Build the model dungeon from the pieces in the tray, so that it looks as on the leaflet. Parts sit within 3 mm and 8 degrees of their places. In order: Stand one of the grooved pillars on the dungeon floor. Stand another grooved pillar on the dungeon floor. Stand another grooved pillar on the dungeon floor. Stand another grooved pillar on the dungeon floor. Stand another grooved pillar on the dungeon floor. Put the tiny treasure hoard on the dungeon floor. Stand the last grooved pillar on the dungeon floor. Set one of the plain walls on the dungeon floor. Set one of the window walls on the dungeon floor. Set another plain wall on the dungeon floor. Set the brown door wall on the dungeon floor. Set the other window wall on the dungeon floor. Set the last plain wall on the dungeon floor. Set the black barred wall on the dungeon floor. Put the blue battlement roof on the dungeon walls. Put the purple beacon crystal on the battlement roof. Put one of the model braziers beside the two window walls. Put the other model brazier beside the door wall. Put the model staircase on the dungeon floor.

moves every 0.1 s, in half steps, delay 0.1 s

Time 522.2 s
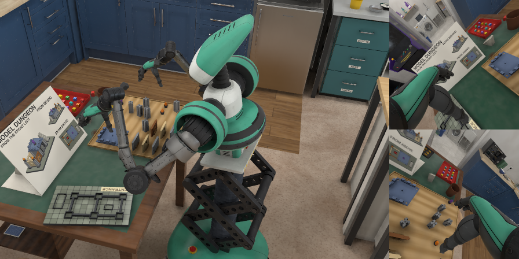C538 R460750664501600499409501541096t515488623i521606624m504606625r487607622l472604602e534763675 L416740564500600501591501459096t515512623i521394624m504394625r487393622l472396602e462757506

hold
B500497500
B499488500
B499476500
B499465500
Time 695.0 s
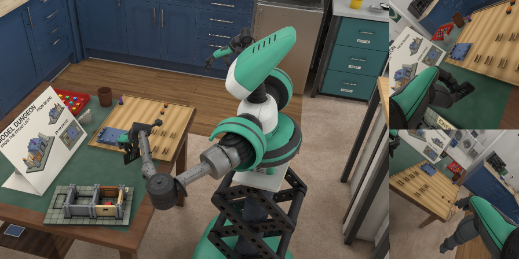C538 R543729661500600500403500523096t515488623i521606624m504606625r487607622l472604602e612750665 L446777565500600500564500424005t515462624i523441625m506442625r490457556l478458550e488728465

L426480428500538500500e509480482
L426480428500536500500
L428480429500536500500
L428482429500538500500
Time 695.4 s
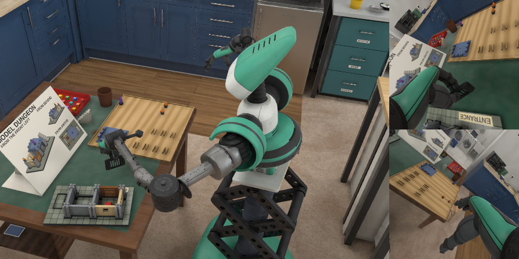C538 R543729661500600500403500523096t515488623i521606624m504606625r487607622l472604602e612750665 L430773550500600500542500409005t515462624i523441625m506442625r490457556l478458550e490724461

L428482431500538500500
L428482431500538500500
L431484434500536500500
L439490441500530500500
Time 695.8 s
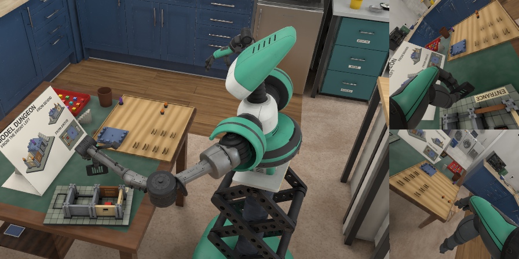C538 R543729661500600500403500523096t515488623i521606624m504606625r487607622l472604602e612750665 L415770535500600500516500401005t515462624i523441625m506442625r490457556l478458550e487725467

L460508459499520502500
L480522480499512502500
L493520491
L497508497
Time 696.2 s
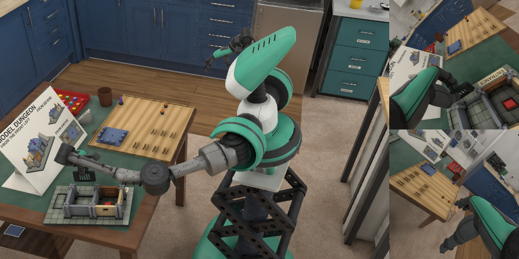C538 R543729661500600500403500523096t515488623i521606624m504606625r487607622l472604602e612750665 L405771526500600501500501400005t515462624i523441625m506442625r490457556l478458550e481725477

hold
hold
L499504497500502500500
L498510495503504499500
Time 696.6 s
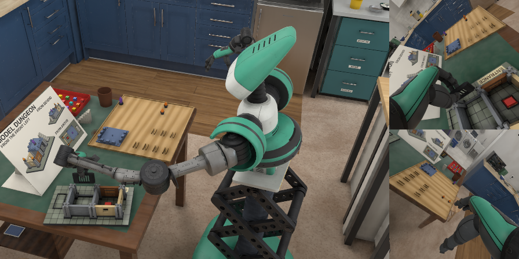C538 R543729661500600500403500523096t515488623i521606624m504606625r487607622l472604602e612750665 L405772526500600501500501400005t515462624i523441625m506442625r490457556l478458550e481725478

L498514495505506498500
L498514495505506498500
L499512497
L501510498
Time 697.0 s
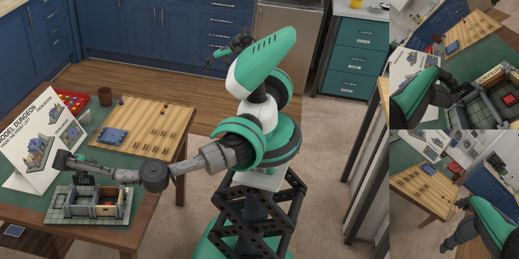C538 R543729661500600500403500523096t515488623i521606624m504606625r487607622l472604602e612750665 L405774525501600504496504400005t515462624i523441625m506442625r490457556l478458550e480726481

L501510498
L500510500
L500510500
L500508500
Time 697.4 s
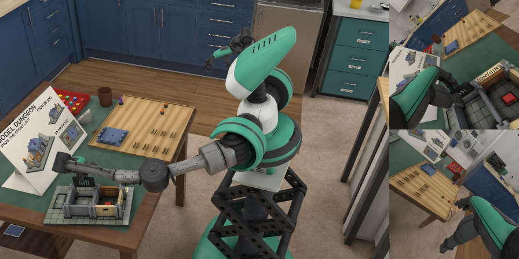C538 R543729661500600500403500523096t515488623i521606624m504606625r487607622l472604602e612750665 L405777524501600504496504400005t515462624i523441625m506442625r490457556l478458550e480727482

L500504500
hold
hold
L500512500
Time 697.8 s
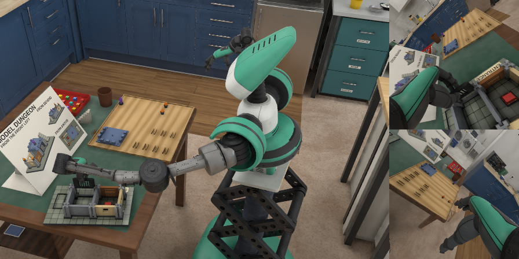C538 R543729661500600500403500523096t515488623i521606624m504606625r487607622l472604602e612750665 L405778524501600504496504400005t515462624i523441625m506442625r490457556l478458550e480727482

L500526500
L500536500
L500536500
L500532500t500487495
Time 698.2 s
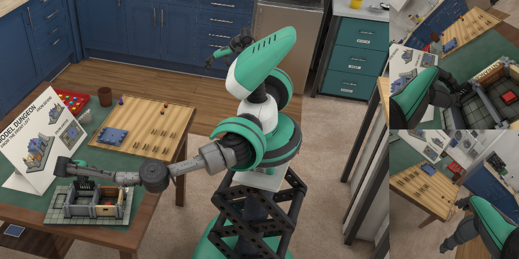C538 R543729661500600500403500523096t515488623i521606624m504606625r487607622l472604602e612750665 L404783525501600504496504400005t515462624i523441625m506442625r490457556l478458550e480729483

L500526500
L500520500
L499514497t500491497i499505498m500505498
Lt500497499i500502499m500502499
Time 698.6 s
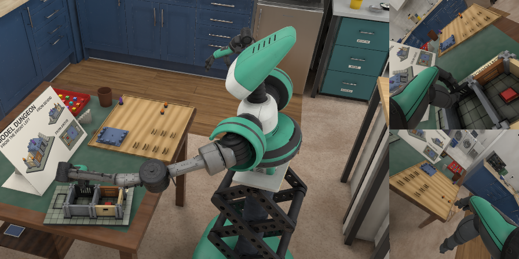C538 R543729661500600500403500523096t515488623i521606624m504606625r487607622l472604602e612750665 L404789524501600504496504400005t515462623i523441625m506442625r490457556l478458550e480731485

Lt500501500i500499500m500499500
Lt500501500i500498500
Lt500502500i500498500m500498500
Lt500502500i500498500m500498500
Lt500503500i500498500m500497500
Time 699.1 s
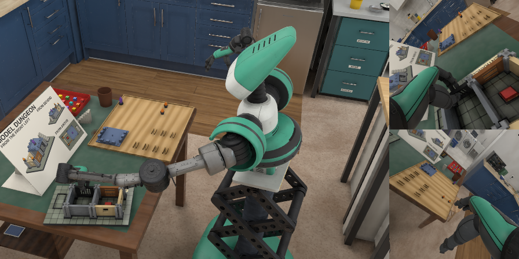C538 R543729661500600500403500523096t515488623i521606624m504606625r487607622l472604602e612750665 L404790524501600504496504400010t515465624i523439625m506440625r490457556l478458550e480731486

Lt500504500m500497500r500501502l500501502
Lr500501504l500502505
Lt500503500l500501504
L500496500i501499501r500501506l501501506
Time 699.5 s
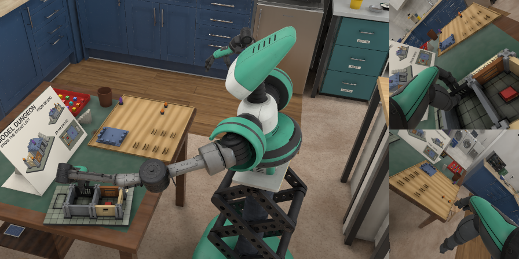C538 R543729661500600500403500523096t515488623i521606624m504606625r487607622l472604602e612750665 L404790524501600504496504400016t514468624i523438625m506437625r490458559l478460554e480731486

L502480501
L502460501m500499500r500501504l501501504e501480481
L500452500t501501501r500500502l500500502e498476482
L501456498r500500502
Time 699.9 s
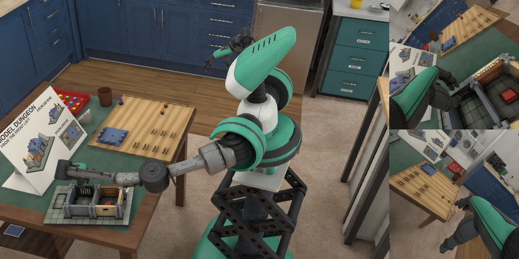C538 R543729661500600500403500523096t515488623i521606624m504606625r487607622l472604602e612750665 L404784524501600503496504400019t514470624i524436626m506436625r490459564l479461559e480729484

L501474498
L500488500r500501501
hold
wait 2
B503495500
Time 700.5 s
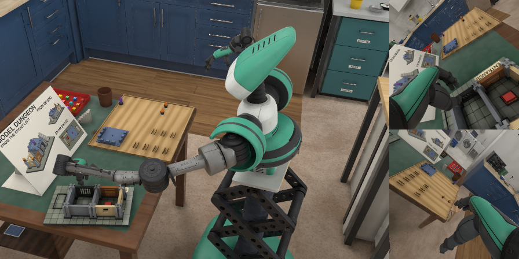C538 R543729661500600500403500523096t515488623i521606624m504606625r487607622l472604602e612750666 L404780524501600504496504400020t515471625i524437626m506436625r490460566l478461560e480727482

B508486500
B514476500
B520468500
B525460499
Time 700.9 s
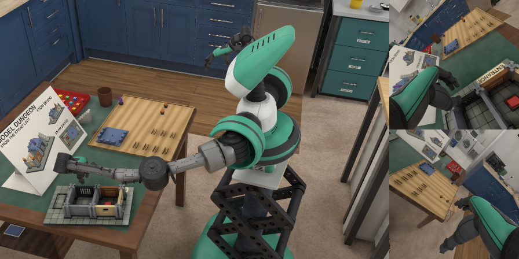C538 R543728666500600500403500523096t515488623i521606624m504606625r487607622l472604602e612750672 L404780529501600504496504400020t515471625i524437626m506436625r490460566l478461560e479727488

B529453499
B531447499
B534443499
B535442499
